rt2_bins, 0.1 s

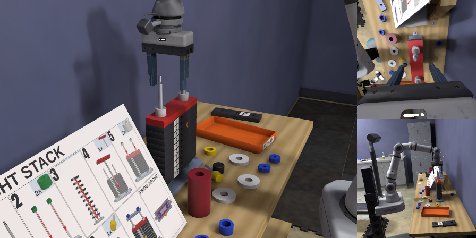R 555 -65 1098, 0 0 -100, 97 -24 0, 68. Camera 347 801 1378, 19 -90 -39, -98 -21 0

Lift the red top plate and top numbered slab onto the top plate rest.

0 127 124 118 128 128 127 97
